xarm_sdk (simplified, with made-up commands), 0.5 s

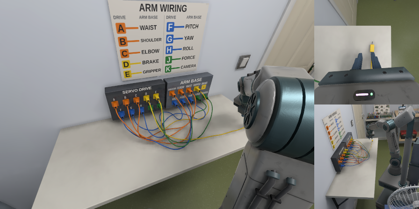R 513 -232 64, 26 -41 -87, -85 -53 0, 26. Base. Head 6 36. Camera 11 159 464, 81 9 -58, 11 -99 0
arm.set_servo_cartesian([513.0, -231.8, 64.1, -179.9, -29.3, -58.0])
arm.set_gripper_position(199)
base.move(0.0, 0.0, 0.0)
head.move(6.1, 35.6)

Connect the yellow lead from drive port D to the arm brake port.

arm.set_servo_cartesian([512.6, -251.3, 43.6, -179.9, -29.3, -62.0])
base.move(0.2, 0.0, 0.0)
